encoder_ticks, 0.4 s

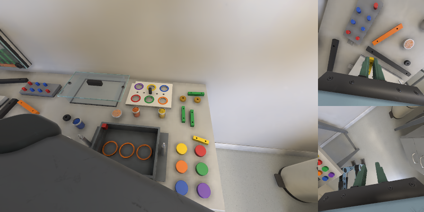R joints 132 80 -77 128 106 -107 51, 373 -367 183, 0 0 -100, 0 -100 0, 26. L joints 139 110 -94 87 -96 101 -75, 263 721 93, 0 -1 -100, -78 -62 1, 12. Torso joints 320. Base. Camera 209 30 431, 55 24 -80, 40 -91 0
3555,2954,1176,3502,3250,836,2625,26,3626,3297,979,3034,960,3197,1195,12,320,0,0,2048

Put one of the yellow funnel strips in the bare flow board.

3555,2954,1175,3502,3250,835,2624,26,3610,3253,932,2845,958,3125,1154,7,320,0,0,2048
